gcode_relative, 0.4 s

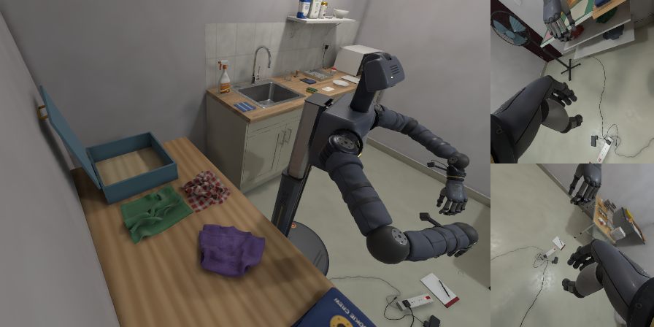R 529 -119 953, 9 0 -100, 34 94 3, 30, tips 15 24 124, 21 69 126, 4 69 126, -12 69 122, -28 72 109. L 530 160 954, 9 0 -100, -34 94 -3, 29, tips 15 -25 125, 21 -69 125, 4 -69 126, -12 -69 122, -28 -72 109. Base. Camera 164 -975 1690, -42 67 -62, 81 59 9

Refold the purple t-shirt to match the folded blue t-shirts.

T1 G91 G1 X-0.1 Y-0.9 Z0.1 A0.0 B0.0 C0.0 S29.6
T2 G91 G1 X0.0 Y0.0 Z0.0 A0.0 B0.0 C0.0 S29.1
M100 (base) -0.1 0.0 -8.4
